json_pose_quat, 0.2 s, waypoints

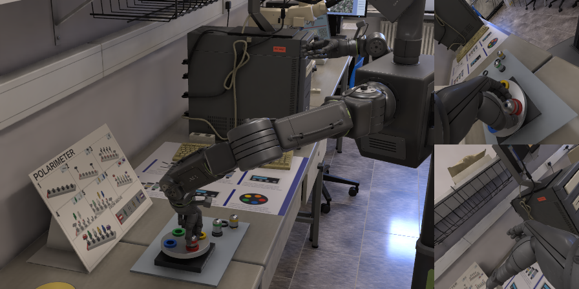R 442 -272 471, 48 86 -15, 87 -49 -6, 81, tips 13 -10 103, 18 89 104, 3 90 105, -11 90 102, -24 88 86. L 429 395 89, -7 18 -98, -32 93 20, 31, tips 12 -18 104, 20 -61 105, 6 -61 105, -8 -34 53, -19 -33 49. Base. Camera -402 1450 871, 54 -76 -36, -81 -58 0
{"right": {"position": [0.442, -0.272, 0.471], "rotation": [0.347, -0.667, -0.364, -0.549], "gripper": 0.081, "thumb": [0.013, -0.010, 0.103], "index": [0.018, 0.089, 0.104], "middle": [0.003, 0.090, 0.105], "ring": [-0.011, 0.090, 0.102], "little": [-0.024, 0.088, 0.086]}, "left": {"position": [0.429, 0.395, 0.089], "rotation": [0.020, 0.167, -0.981, -0.097], "gripper": 0.031, "thumb": [0.012, -0.018, 0.104], "index": [0.020, -0.061, 0.105], "middle": [0.006, -0.061, 0.105], "ring": [-0.008, -0.034, 0.053], "little": [-0.019, -0.033, 0.049]}, "base": [0.000, 0.000, 0.000]}

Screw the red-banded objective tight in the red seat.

{"right": {"rotation": [0.347, -0.667, -0.364, -0.550]}, "left": {"position": [0.429, 0.394, 0.090], "rotation": [0.044, 0.447, -0.890, -0.082], "thumb": [0.012, -0.017, 0.104], "ring": [-0.008, -0.034, 0.055], "little": [-0.018, -0.034, 0.049]}}
